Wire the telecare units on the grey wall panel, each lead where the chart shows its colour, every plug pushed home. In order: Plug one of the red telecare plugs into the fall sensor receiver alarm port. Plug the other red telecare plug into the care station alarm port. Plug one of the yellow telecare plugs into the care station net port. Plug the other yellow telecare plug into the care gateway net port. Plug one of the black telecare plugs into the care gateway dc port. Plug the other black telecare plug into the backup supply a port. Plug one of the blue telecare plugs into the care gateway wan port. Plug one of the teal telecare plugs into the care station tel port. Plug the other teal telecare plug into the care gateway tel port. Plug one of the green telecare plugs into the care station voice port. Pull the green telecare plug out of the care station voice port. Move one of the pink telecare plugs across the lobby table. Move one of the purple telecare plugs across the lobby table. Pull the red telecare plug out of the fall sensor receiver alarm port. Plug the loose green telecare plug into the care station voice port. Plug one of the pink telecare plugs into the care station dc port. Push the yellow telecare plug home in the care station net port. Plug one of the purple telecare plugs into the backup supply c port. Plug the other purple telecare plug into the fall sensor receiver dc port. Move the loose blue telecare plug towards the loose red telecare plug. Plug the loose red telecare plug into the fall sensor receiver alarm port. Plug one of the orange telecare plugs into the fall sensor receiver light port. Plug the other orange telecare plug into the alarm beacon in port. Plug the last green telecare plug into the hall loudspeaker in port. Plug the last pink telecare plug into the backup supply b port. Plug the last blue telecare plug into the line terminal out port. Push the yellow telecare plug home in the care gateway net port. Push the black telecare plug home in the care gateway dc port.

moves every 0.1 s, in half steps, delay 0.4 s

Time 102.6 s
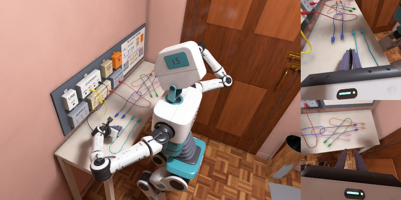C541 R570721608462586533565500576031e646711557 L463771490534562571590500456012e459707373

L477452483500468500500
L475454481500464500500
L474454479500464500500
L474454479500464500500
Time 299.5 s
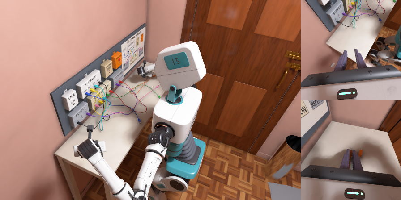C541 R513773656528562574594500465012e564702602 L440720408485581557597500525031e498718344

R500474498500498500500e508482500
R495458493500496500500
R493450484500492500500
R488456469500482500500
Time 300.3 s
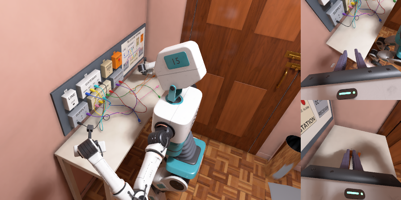C541 R512763653523562575595500470012e567698602 L440720408485581557597500525031e498718344

R473484436500464500500
R473484436500462500500e527498497
R474484434500462500500
R472484434500462500500
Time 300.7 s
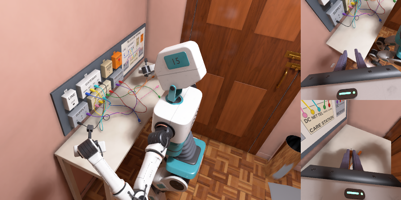C541 R507758640503562579600500496012e575697602 L440720408485581557597500525031e498718344

R472484436498462500500
R473482436498464500500
R474482434500462500500
R474484434500462500500
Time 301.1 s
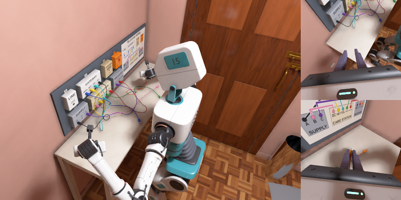C541 R500754624477561576596500529012e583698602 L440720408485581557597500525031e498718344

R472484434500462500500
R472484434500462500500e519500497
R472482434498462500500e519500497
R471484439498462500500e517500495
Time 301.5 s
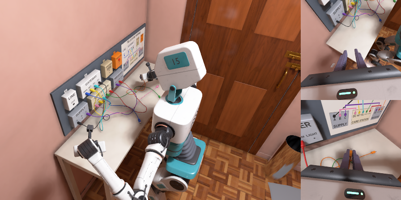C541 R494750609457562566584500555012e588700602 L440720408485581557597500525031e498718344

R465488451500464500500e513504498
R448494474500464500500e504504499
R433502499498466500500
R425506518500474502500
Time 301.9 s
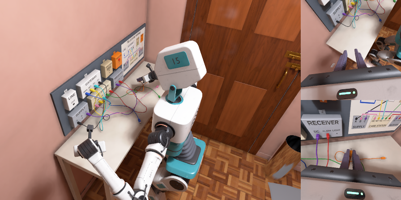C541 R488746595440562551565500576012e592700601 L440721408485581557597500525031e498718344

R428506527500482502500
R442506526
R461506521
R480504510
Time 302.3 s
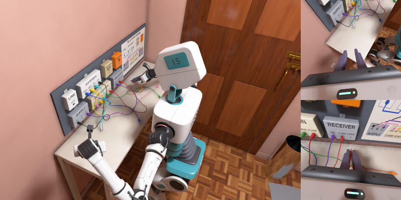C541 R474746593430562535544500590012e590699601 L440720408485581557597500525031e498718344

hold
hold
R502500502
hold
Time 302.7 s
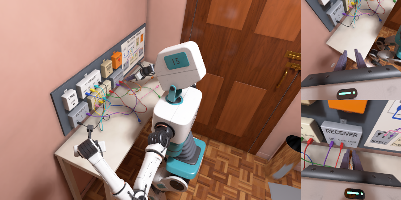C541 R465747597428562532541500591012e583697602 L440720408485581557597500525031e498718344

hold
hold
R491500506
R482500511
R482500509
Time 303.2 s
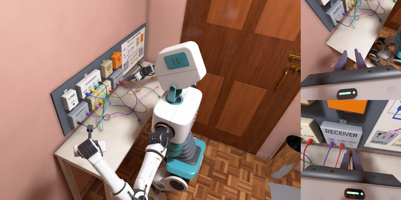C541 R465747597428562532541500591012e583697602 L440720408485581557597500525031e498718344

R487500506e490490500
R491500504e490488498
R491498504e494496501
R491498504e494500501
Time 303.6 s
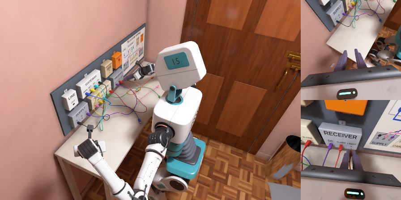C541 R462747599428562532541500591012e581696602 L440720408485581557597500525031e498718344

R491500504e494498501
R493500505e494496499
hold
hold
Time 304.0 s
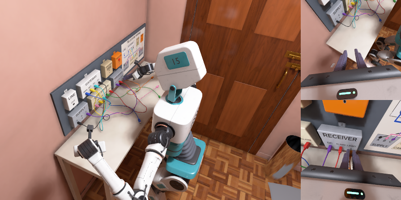C541 R460747600428562532541500591012e579694602 L440720408485581557597500525031e498718344

hold
R490500508
R482500511
R477500512
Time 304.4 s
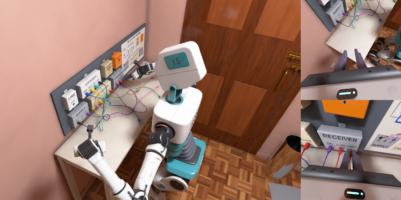C541 R460747600429562532541500591012e578694602 L440720408485581557597500525031e498718344

R475500514502500502500
hold
hold
hold
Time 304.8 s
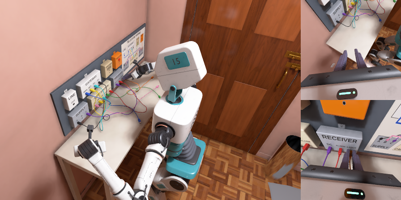C541 R458747600429563532541500591012e577693602 L441720408485581557597500525031e498718344

R491500504502500502519
R498500502
R500500500
hold
hold
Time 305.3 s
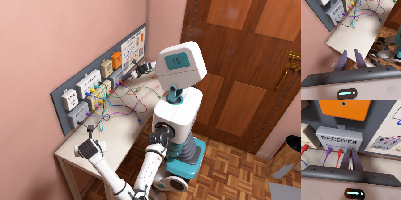C541 R457747601429563532541500591012e576693602 L441720408485581557597500525031e498718344

hold
R500500500
hold
hold
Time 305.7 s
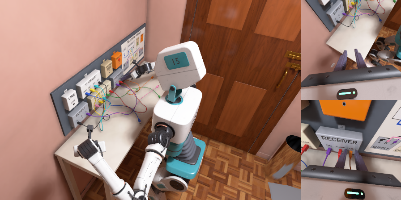C541 R457747601428562532541500591031e576694602 L440720408485581557597500525031e498718344

R509492496
R522482492
R540472483500504500500
R556468474500510500500
R571472471500518500500
R576482474500524500500e527500497
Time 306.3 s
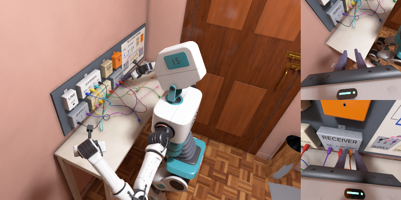C541 R459746600428562532541500591031e577694602 L440720408485581557597500525031e498718344

R570492487500532500500e507488497
R558502503500536500500
R543508520500536498500
R532512535500538498500
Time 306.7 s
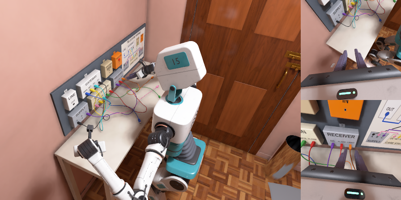C541 R472740595432562539549500587031e585696601 L440720408485581557597500525031e498718344

R529514542500538500500
R529516542500538500500
R529514542500538498500
R529514542500538498500
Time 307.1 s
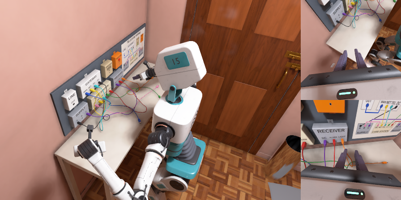C541 R484740596444562555570500571031e585694601 L440720408485581557597500525031e498718344

R529514540500538500500e470486498
R529514540500536500500
R529512542502536500500
R529516540500538500500
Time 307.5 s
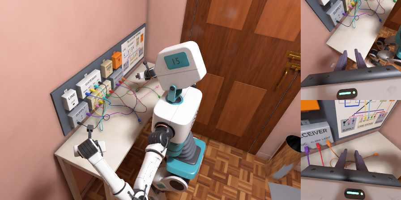C541 R491744607465562570589500545031e577691601 L440720408485581557597500525031e498718344

R527516540500538500500
R527514540500536500500
R529514538500536498500
R529512540500536498500e474496495
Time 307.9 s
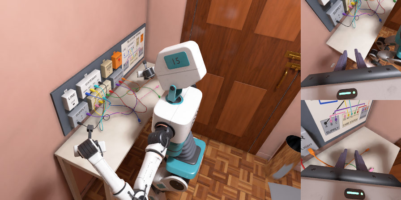C541 R497746615483562577598501522031e572690601 L440720408485581557597500525031e498718344

R527512540500536500500
R527514538502536500500
R529516538500536500500
R529514540500536500500
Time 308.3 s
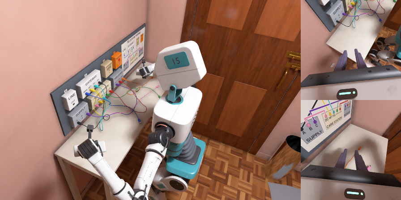C541 R504750625508562578599500490031e565690601 L440721408485581557597500525031e498718344

R527512538500536500500
R524510533502532500500
R518508524502524500500
R512506514500514500500
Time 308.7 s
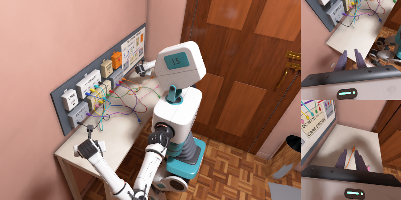C541 R510753634530562573593500462031e561692600 L440720408485581557597500525031e498718344

R505504507500506500500
hold
hold
hold
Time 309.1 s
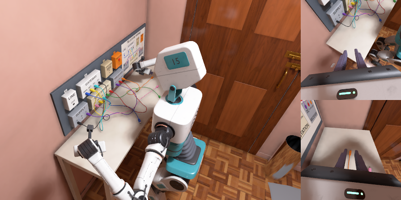C541 R514755639543561567584500446031e558694600 L440720408485581557597500525031e498718344

hold
R508508514
R515520527
R522540535
R522552537
